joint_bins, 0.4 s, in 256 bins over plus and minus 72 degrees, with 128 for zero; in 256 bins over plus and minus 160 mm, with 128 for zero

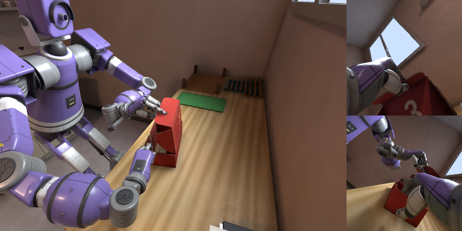R joints 84 38 -61 58 142 -85 -99, 517 -122 886, -12 63 -77, -16 75 64, 50, tips 15 14 125, 24 79 125, 6 80 125, -10 40 66. L joints 82 16 -86 114 -53 -102 79, 539 -9 1030, 92 17 -35, -35 -7 -94, 0, tips 16 -41 123, 16 -55 127, 6 -45 63, -11 -43 56. Torso joints 402. Base. Camera 756 -444 1372, -30 75 -59, 93 36 -2

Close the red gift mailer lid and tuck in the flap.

128 128 128 128 128 128 128 92 128 128 128 128 128 128 128 128 128 128 128 128 120 128 124 112 100 135 140 0 127 133 130 126 118 132 128 128 128 128 128 128 129 128 128 128
